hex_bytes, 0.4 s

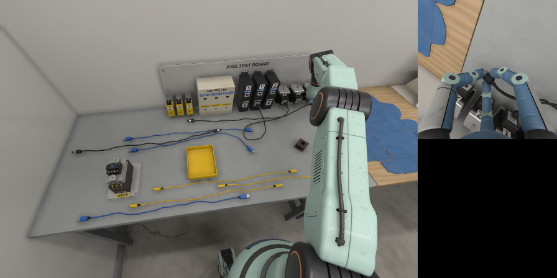R 530 601 645, 39 92 2, -92 39 -3, 15, tips 0 -16 145, 14 6 146, -15 7 146. Base. Head -8 54. Camera 1542, 0 81 59, 100 0 0

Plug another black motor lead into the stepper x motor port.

9295C831E800800800FFE8008008007F78147FD80B80C800800800800800800
